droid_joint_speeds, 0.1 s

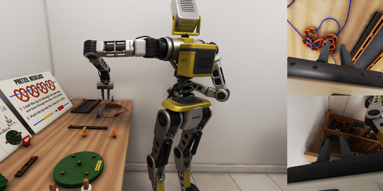R joints -23 15 -26 133 14 -81 121, 250 -74 819, 25 37 -89, -97 6 -25, 25. L joints 86 67 -114 97 85 -63 9, 410 370 862, -1 0 -100, 39 92 0, 26. Torso joints 468. Base. Camera -699 646 1208, 85 -45 -27, -46 -89 4

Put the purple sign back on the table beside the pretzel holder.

[0.00, 0.00, 0.00, 0.00, 0.00, 0.00, 0.00, 0.78, -0.09, -0.80, 0.22, -0.78, 0.26, -0.15, -0.04, 0.76, -0.001, 0.000, 0.000, 0.00]
